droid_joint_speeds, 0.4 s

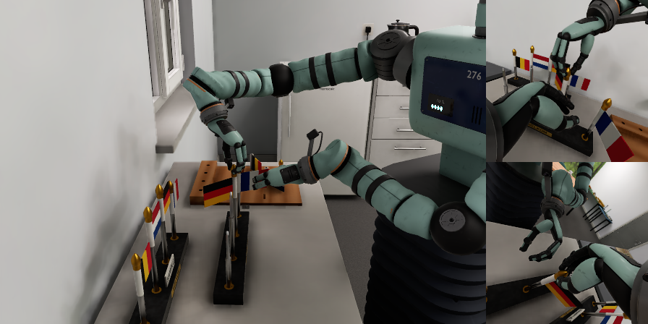R joints 59 54 -41 79 141 -107 -39, 505 -231 202, 0 -2 -100, -25 97 -2, 9, tips 12 30 103, 20 51 104, 5 51 104. L joints 50 1 -66 89 8 -69 147, 431 -232 152, 17 -83 -53, -98 -20 0, 13, tips 13 -27 104, 18 -52 106, 4 -52 105. Torso joints 272. Base. Camera 841 601 589, -37 -85 -38, -92 40 -1

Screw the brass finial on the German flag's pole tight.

[-0.40, 0.43, 0.09, 0.94, -1.40, 1.37, 1.76, 1.00, 0.000, 0.000, 0.000, 0.000, 0.000, 0.000, 0.000, 0.000, 0.000, 0.00, 0.01, 0.00, 0.00, 0.00, 0.01, 0.00, 0.84, 0.000, 0.000, 0.000, 0.000, 0.000, 0.000, 0.000, 0.000, 0.000, 0.001, 0.000, 0.000, 0.000]
